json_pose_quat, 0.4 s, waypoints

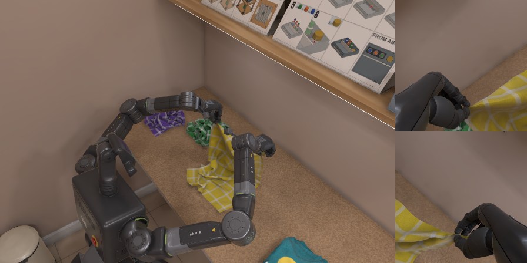R 653 -192 272, 24 2 -97, 97 9 24, 0, tips 17 44 122, 22 59 125, 4 58 125, -12 54 122, -28 56 109. L 652 89 272, 24 -2 -97, -97 9 -24, 0, tips 15 -36 124, 22 -48 125, 4 -46 125, -13 -47 122, -27 -49 109. Base. Camera -125 -786 1239, 45 60 -66, 79 -62 -2
{"right": {"position": [0.653, -0.192, 0.272], "rotation": [0.080, 0.669, 0.734, 0.089], "gripper": 0.000, "thumb": [0.017, 0.044, 0.122], "index": [0.022, 0.059, 0.125], "middle": [0.004, 0.058, 0.125], "ring": [-0.012, 0.054, 0.122], "little": [-0.028, 0.056, 0.109]}, "left": {"position": [0.652, 0.089, 0.272], "rotation": [0.083, -0.670, 0.732, -0.088], "gripper": 0.000, "thumb": [0.015, -0.036, 0.124], "index": [0.022, -0.048, 0.125], "middle": [0.004, -0.046, 0.125], "ring": [-0.013, -0.047, 0.122], "little": [-0.027, -0.049, 0.109]}, "base": [0.000, 0.000, 0.000]}

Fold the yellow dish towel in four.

{"right": {"position": [0.652, -0.192, 0.272], "rotation": [0.084, 0.669, 0.733, 0.093], "thumb": [0.017, 0.054, 0.118], "index": [0.021, 0.050, 0.122], "middle": [0.004, 0.055, 0.123], "ring": [-0.012, 0.056, 0.122]}, "left": {"thumb": [0.017, -0.054, 0.118], "index": [0.020, -0.039, 0.121], "middle": [0.005, -0.042, 0.123], "ring": [-0.013, -0.048, 0.121]}}
